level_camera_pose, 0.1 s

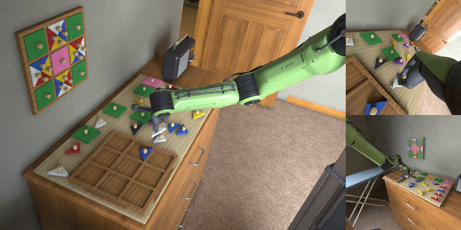R 23 718 847, 0 100 4, 11 -4 99, 4, tips 15 33 124, 16 59 125, 6 44 72, -10 40 64. Base. Camera 802, 7 61 79, 99 -11 0
R506679462500600504511496599004t500500500i500500500m500500500r500500500 B500500500

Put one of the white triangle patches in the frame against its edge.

R506679462500600504511496599000t500502499i500498500 B480499546
